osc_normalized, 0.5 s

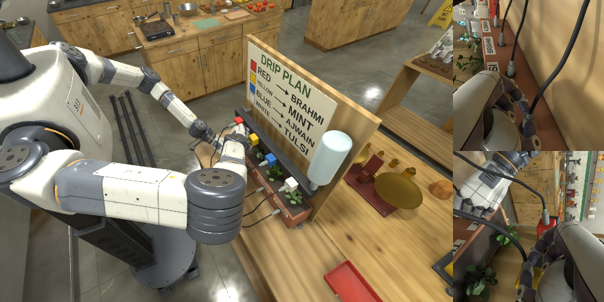R 586 -33 243, 69 12 -71, -17 99 0, 3, tips 19 34 107, 19 58 108, 7 46 63, -10 43 56, -22 42 51. L 562 82 48, 70 7 -71, -11 99 -1, 3, tips 17 -33 107, 19 -58 108, 7 -46 63, -10 -44 55, -22 -42 51. Base. Camera 342 -554 885, 18 61 -77, 94 -34 -5

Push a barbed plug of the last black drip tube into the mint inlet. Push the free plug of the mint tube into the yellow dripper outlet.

[0.047, 0.002, -0.001, 0.000, 0.000, 0.000, 1.00, 0.000, 0.000, 0.000, 0.000, 0.000, 0.000, 0.000, 0.000, 0.000, 0.000, 0.000, 0.000, 0.000, 0.000, 0.000, 0.000, 0.000, 0.000, 0.000, 0.000, 0.000, 1.00, 0.000, 0.000, 0.000, 0.000, 0.000, 0.000, 0.000, 0.000, 0.000, 0.000, 0.000, 0.000, 0.000, 0.000, 0.000, 0.000, 0.000, 0.000]
